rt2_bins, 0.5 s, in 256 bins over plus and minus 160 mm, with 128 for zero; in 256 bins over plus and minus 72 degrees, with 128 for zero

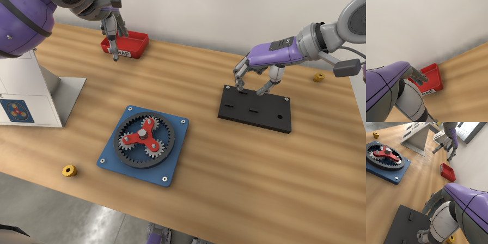R 491 -73 92, 0 1 -100, 21 98 1, 34, tips 15 22 124, 24 71 125, 6 72 125, -10 40 65. L 540 314 113, 0 0 -100, -97 -26 0, 94, tips 15 8 124, 24 -101 126, 6 -102 125, -10 -41 66. Base. Head 15 60. Camera 162 18 420, 49 13 -86, 26 -96 0

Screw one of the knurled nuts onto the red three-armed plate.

0 188 51 128 127 128 95 160 128 123 129 128 131 128 128 130 129 128 128 130 128 128 128 128 128 128 4 128 128 128 128 128 128 128 128 128 128 128 128 128 128 128 128 128
